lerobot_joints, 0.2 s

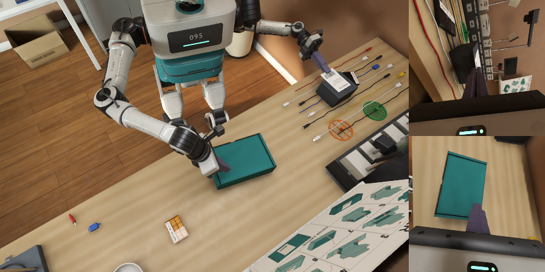R joints 89 20 -74 65 -82 78 -52, 605 -14 141, 13 48 -87, 98 6 18, 0. L joints -44 7 70 116 -66 47 21, 261 584 77, 98 16 -13, 12 2 99, 1. Torso joints 232. Base. Camera 844 -153 929, -43 11 -90, 26 97 0
{"right_j1.pos": 89.3, "right_j2.pos": 19.6, "right_j3.pos": -74.4, "right_j4.pos": 64.7, "right_j5.pos": -82.2, "right_j6.pos": 77.8, "right_j7.pos": -51.5, "right_grip.pos": 0, "left_j1.pos": -44.3, "left_j2.pos": 6.6, "left_j3.pos": 70.5, "left_j4.pos": 116.1, "left_j5.pos": -65.6, "left_j6.pos": 47.2, "left_j7.pos": 20.8, "left_grip.pos": 1, "t1.pos": 231.9, "forward.pos": 0.0, "left.pos": 0.0, "turn_left.pos": 0.0}

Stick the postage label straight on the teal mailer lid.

{"right_j1.pos": 89.3, "right_j2.pos": 19.6, "right_j3.pos": -74.5, "right_j4.pos": 64.9, "right_j5.pos": -82.3, "right_j6.pos": 77.9, "right_j7.pos": -51.3, "right_grip.pos": 0, "left_j1.pos": -50.8, "left_j2.pos": 9.1, "left_j3.pos": 66.9, "left_j4.pos": 116.1, "left_j5.pos": -58.1, "left_j6.pos": 41.0, "left_j7.pos": 16.1, "left_grip.pos": 0, "t1.pos": 231.2, "forward.pos": -0.1, "left.pos": 0.0, "turn_left.pos": 0.0}
